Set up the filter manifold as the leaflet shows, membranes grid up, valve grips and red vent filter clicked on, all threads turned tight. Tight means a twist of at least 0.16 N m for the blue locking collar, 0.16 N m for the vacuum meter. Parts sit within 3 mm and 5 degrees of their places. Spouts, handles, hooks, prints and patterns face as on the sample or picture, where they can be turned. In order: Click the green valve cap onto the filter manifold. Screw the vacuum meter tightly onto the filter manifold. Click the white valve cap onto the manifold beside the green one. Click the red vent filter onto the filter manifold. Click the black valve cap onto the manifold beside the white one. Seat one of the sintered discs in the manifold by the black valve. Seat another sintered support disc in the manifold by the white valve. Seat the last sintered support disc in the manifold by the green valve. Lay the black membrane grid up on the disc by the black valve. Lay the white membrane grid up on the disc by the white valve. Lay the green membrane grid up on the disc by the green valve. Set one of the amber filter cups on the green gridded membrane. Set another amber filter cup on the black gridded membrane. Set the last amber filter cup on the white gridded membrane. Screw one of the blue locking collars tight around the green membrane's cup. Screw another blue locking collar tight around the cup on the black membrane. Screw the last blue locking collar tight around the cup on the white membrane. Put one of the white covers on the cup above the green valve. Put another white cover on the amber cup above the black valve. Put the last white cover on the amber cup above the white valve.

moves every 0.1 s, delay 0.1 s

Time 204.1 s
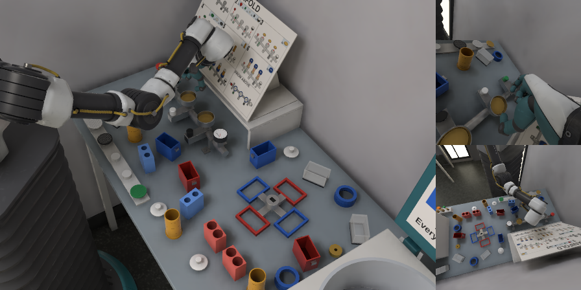C548 R479765551501600500415500553035t516512611i515581611m506544574r490540566l478539559e451720480

B499500501
B496501509
B489503525
B481505542
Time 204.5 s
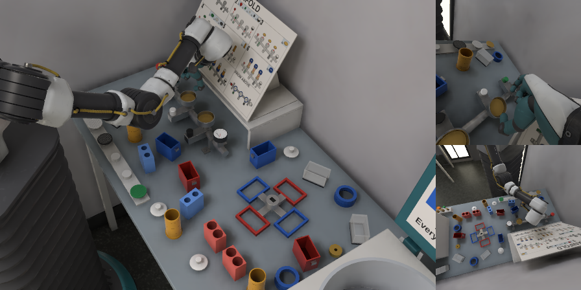C548 R476765553500600500414500551035t516512611i515581611m506544574r490540566l478539559e450720481

B474506556
B470507564
B469507567
B470507565
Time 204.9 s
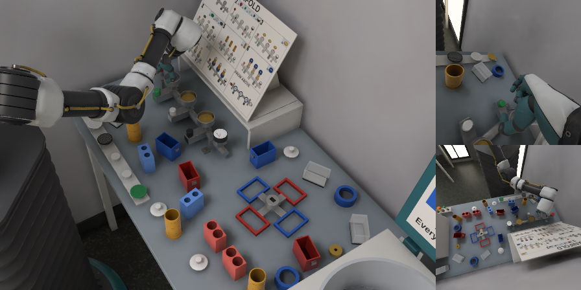C548 R451764560501600500407500536035t516512611i515581611m506544574r490540566l478539559e439721485

B473506558
B480505544
B488503528
hold
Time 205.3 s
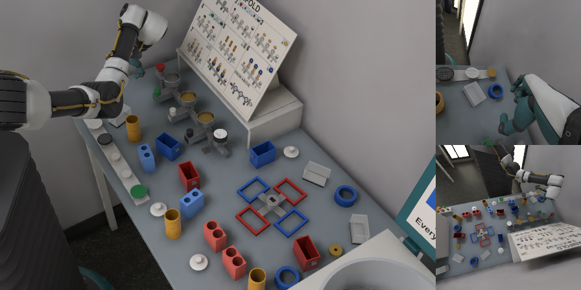C548 R427764564500600500402500521035t516512611i515581611m506544574r490540566l478539559e426720488

hold
hold
hold
hold
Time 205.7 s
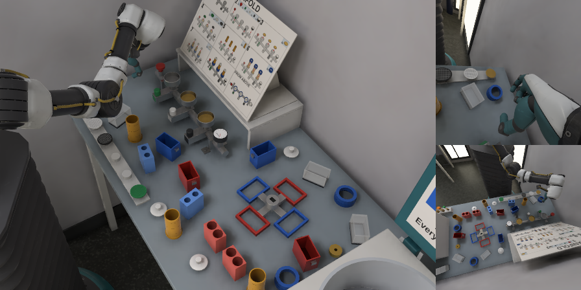C548 R427765565500600500402500521035t516512611i515581611m506544574r490540566l478539559e425720489

hold
hold
hold
hold
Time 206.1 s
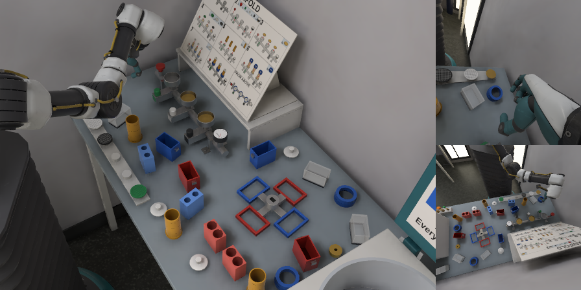C548 R426764564500600500402500520035t516512611i515581611m506544574r490540566l478539559e425720488

R492502497500501500500
R482506494500502500500
R469512489500503500500
R460515487500505500500
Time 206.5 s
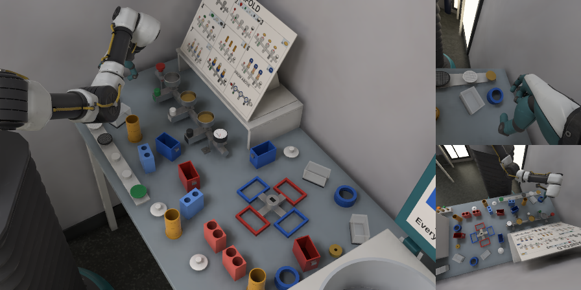C548 R422767563500600500403500522035t516512611i515581611m506544574r490540566l478539559e423723487

R452520484500506500500
R451521485500506500500
R453524485500505500500
R458525487500505500500
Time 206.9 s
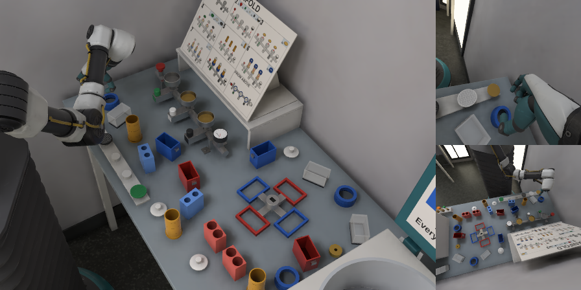C548 R403776558500600500405500530035t516512611i515581611m506544574r490540566l478539559e413734477

R470524491
R484519495500502500500
R494513497
R498507498
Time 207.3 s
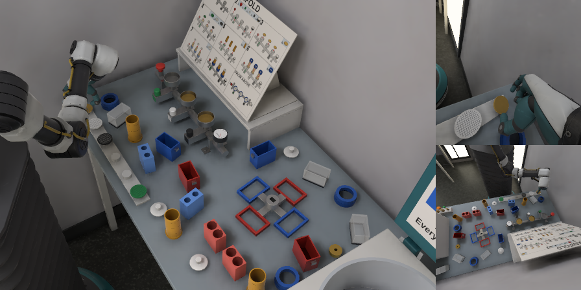C548 R392785554500600500406501534035t516512611i515581611m506544574r490540566l478539559e403740472

R499502499
hold
hold
R499498500
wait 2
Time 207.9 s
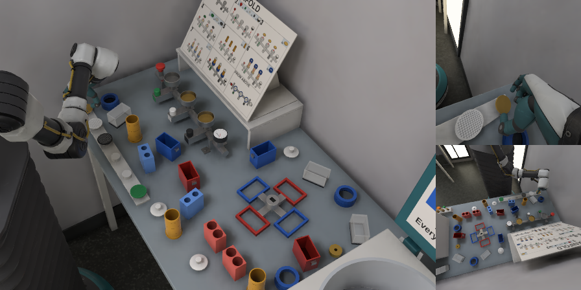C548 R392787554500600500406500534035t516512611i515581611m506544574r490540566l478539559e403740472

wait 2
R499503500
R499508501501499500500
R499511500
R499511499
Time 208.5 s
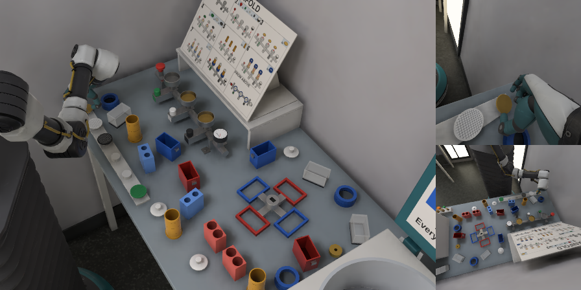C548 R392789555500600500406500534035t516512611i515581611m506544574r490540566l478539559e403740472

R499510499
R499508499
hold
R499500499
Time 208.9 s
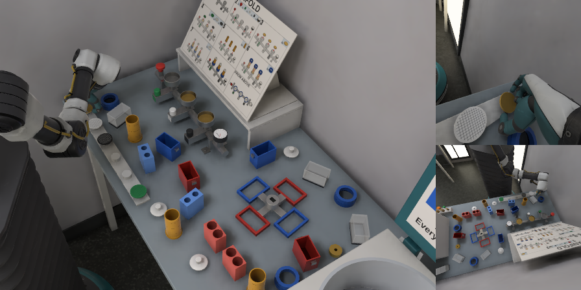C548 R392794555500600500406500533035t516512611i515581611m506544574r490540566l478539559e403740472

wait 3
Rt501505496i501495496
hold
Ri500496497
Rt500504498i500497499
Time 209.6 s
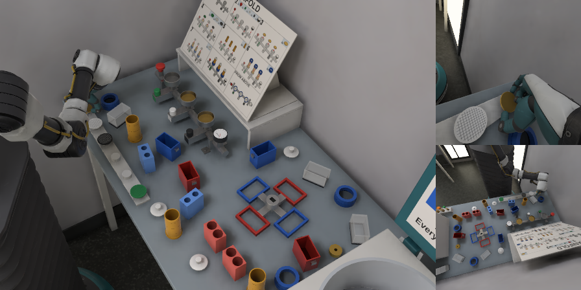C548 R392794555500600500406500533029t516517607i516577608m506544574r490540566l478539559e403740472

Rt500505499i500495500
Rt500501500i500499500
Rt500503500i500497499m500500499r500500499l501500499
Rt500504499m500500497r500500497l501500497
Ri500495499
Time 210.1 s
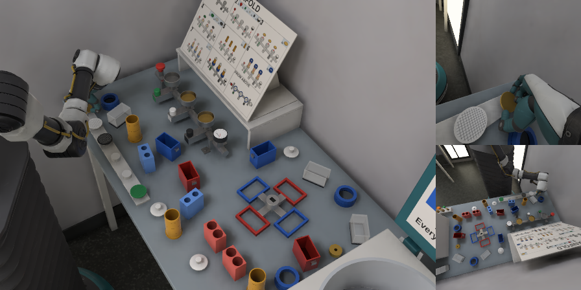C548 R392794555500600500406500533026t516518607i516575608m506544573r490540565l479539559e403740472

R499496499i501496499m500500497r500500497
R500492499m500500497r500500497l500500498
R504486500500501500500t501504500m500500497l500500498
R510481503500503500500i500496499m500500497r499500497l500500498
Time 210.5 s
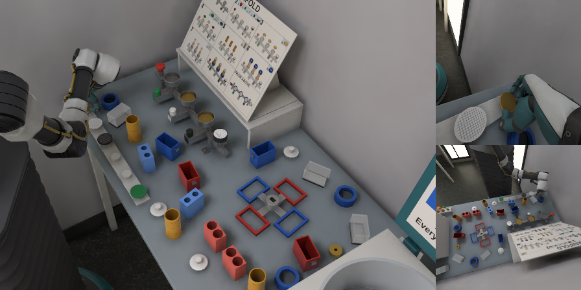C548 R392792555500600500406500534025t516519606i517575608m506544569r491540561l479539555e403740472

R522478506500508500500
R534477509500513500500t500504499m500500497r500501498l500501498
R542479511500516500500
R546480512500517500500
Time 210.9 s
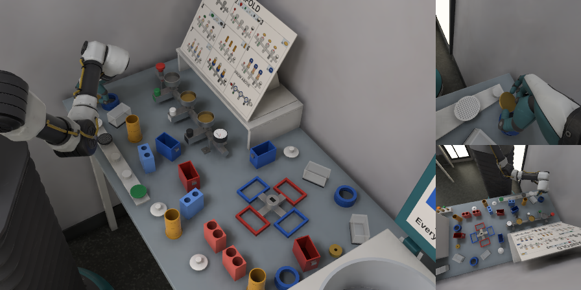C548 R403784558500600500411500546025t517519607i516574608m506544566r490540559l479540553e409739472

R546482512500517500500m500501499r499501499l500501499
R546483512500517500500
R546483512500517500500
R546483512501517500500
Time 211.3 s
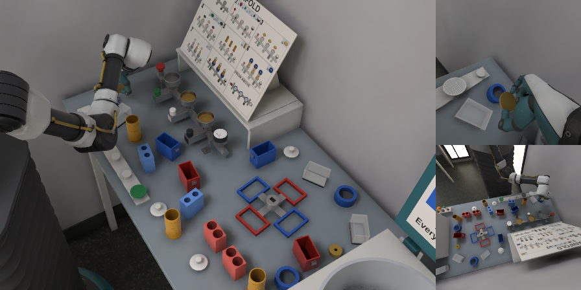C548 R423777563500600500425500566025t517519607i516575608m506545565r490541558l478541552e422735473

R546483512501518500500
R546483512500517500500
R546483512500517499500
R547484513500517499500
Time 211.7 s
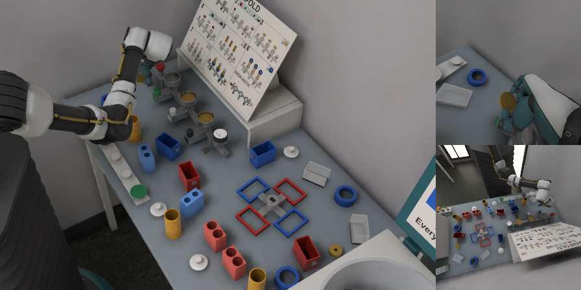C548 R443771569499600500444499583025t517519607i516575608m506545565r490542558l478541552e432729475

R544488512500516499500
R540492510500514499500
R529499507501510499500
R516506504
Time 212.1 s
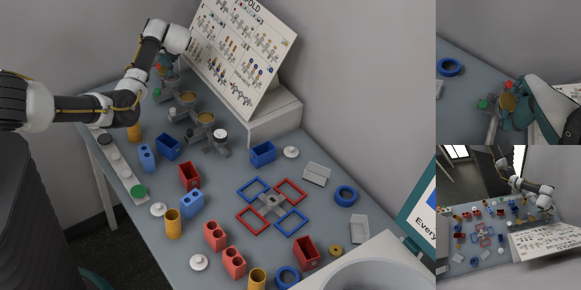C548 R461767574500600500463500593025t517519607i516575608m506545565r490542558l478541552e437721480

R505508500500501500500
R500505499
hold
R498499499501500499500
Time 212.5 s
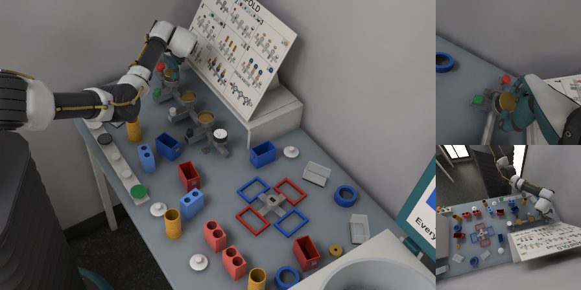C548 R464771575499600500465500594025t517519607i516575608m506545565r490542558l478541552e437718483

hold
hold
hold
R499499499499500501500
R499501499499500503500
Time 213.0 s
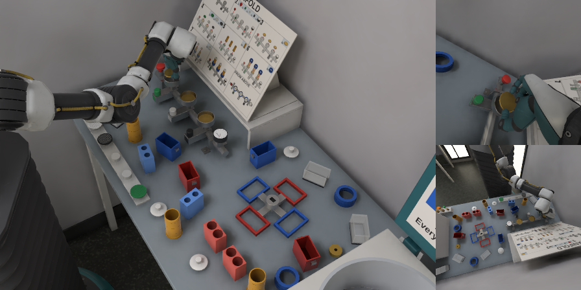C548 R464771575500600501465499594025t517519607i516575608m506545565r490542558l478541552e437718482

R499502499499500504500
R500502499499500503500
R500504499499500502500
R499505499
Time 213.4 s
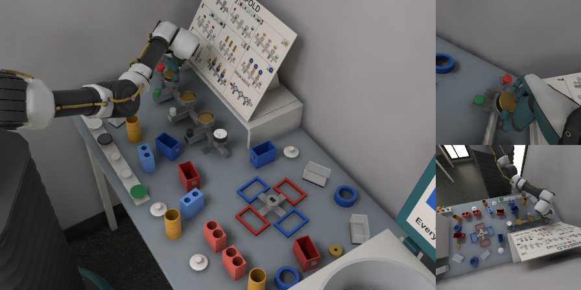C548 R464773575496600499466500594025t517519607i516575608m506545565r490542558l478541552e437716485

R498503498
hold
hold
hold
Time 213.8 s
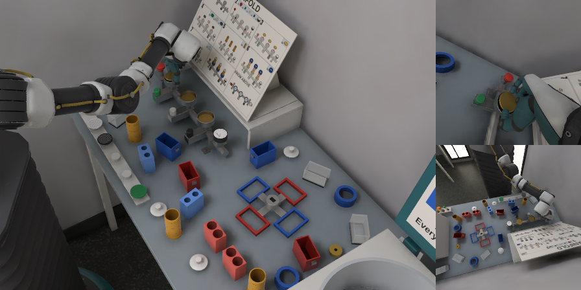C548 R464775575495600498465500594025t517519607i516575608m506545565r490542558l478541552e436714486

Rt500502499i501498499
Rt501500500i500499500
Rt500498500i500502500
Rt499495502i499505501
Rt498494505i499507505m500499502r500500502l500500502
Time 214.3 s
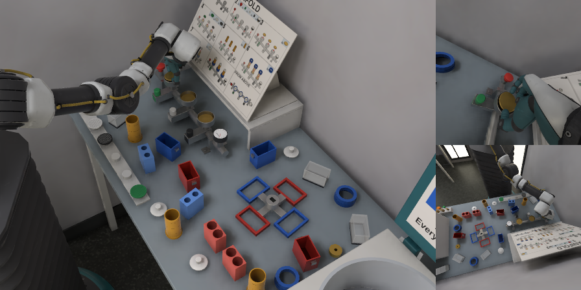C548 R464775575495600498465500594026t517519607i516575608m506545565r490542558l478541552e436714486

Rt498495504i499505504m500499505r500499504
Rm500500506l501498505
Rm500500506
Rm500500505r500500502l500500503
